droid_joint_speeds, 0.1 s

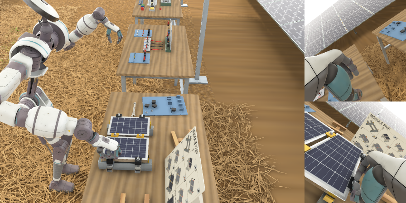R joints 91 96 -88 101 85 -36 6, 577 -657 115, 0 0 -100, 100 3 0, 0, tips 23 43 133, 27 72 135, 9 55 86. L joints 4 56 49 133 69 -97 14, 444 524 291, 0 1 -100, -100 0 0, 40, tips 21 -28 153, 33 -89 155, 9 -88 155. Torso joints 504. Base. Camera 807 -1739 1232, -1 83 -56, 100 3 2

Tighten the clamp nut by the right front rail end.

[-0.04, -0.01, 0.05, 0.23, -1.04, -0.36, 1.79, 1.00, 0.000, 0.000, 0.000, 0.000, 0.000, 0.000, 0.000, 0.000, 0.000, 0.00, 0.00, 0.00, 0.00, 0.00, 0.00, 0.00, 0.67, 0.000, 0.000, 0.000, 0.000, 0.000, 0.000, 0.000, 0.000, 0.000, 0.000, 0.000, 0.000, 0.00]
